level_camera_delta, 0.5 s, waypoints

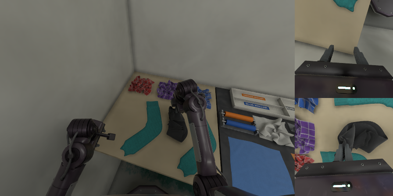R 166 561 401, 2 98 18, 11 17 -98, 5. L -229 574 247, -6 96 27, -27 24 -93, 58. Base. Head 0 49. Camera 1465, 0 75 66, 100 0 0

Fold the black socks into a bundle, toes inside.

R495512460507514502498 L500500500502500501500 B500500500
